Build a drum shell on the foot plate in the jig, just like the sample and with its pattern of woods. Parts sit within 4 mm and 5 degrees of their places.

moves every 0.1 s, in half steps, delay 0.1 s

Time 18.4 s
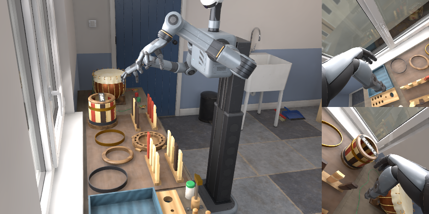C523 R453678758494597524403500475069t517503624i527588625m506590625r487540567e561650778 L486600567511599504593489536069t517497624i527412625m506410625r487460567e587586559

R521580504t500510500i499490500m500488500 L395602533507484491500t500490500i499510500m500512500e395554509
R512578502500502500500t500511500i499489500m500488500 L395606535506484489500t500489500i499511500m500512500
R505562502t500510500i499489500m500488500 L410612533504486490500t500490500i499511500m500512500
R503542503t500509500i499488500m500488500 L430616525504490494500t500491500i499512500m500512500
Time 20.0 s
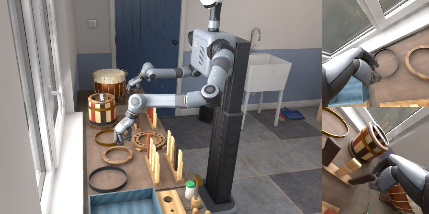C523 R455695759494597524403500476025t517526624i525568624m506568624r487540567e568651774 L462696575519598510586478546023t517473623i525434624m506434624r487460567e563627575

L500616500500498500500
L500616500
L502610499
L503598501
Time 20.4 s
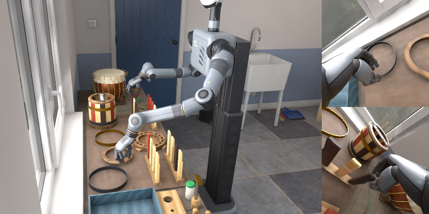C523 R455695759494597524403500476025t517526624i525568624m506568624r487540567e568651774 L462721576520598511586478547023t517473623i525434624m506434624r487460567e558635585

L500570500
L498538501
R500500500 L500516500
hold
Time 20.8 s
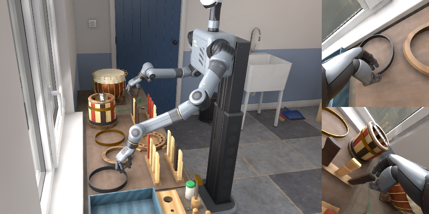C523 R455695759494597524403500476025t517526624i525568624m506568624r487540567e568651774 L462731576519598510586478547023t517473623i525434624m506434624r487460567e554638591

hold
hold
hold
L497500503498500501500
L498504505
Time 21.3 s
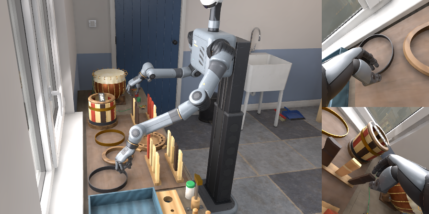C523 R455695759494597524403500476025t517526624i525568624m506568624r487540567e568651774 L461731576519598510586479547023t517473623i525434624m506434624r487460567e554638591

L498512505499500503500t500498500i500501500m500502500
L499522503t501497500i500501500m500501500
L501532502t501490497i500504499m500505498r500500498
L500532500t500497500i500503500m500504500r500500499
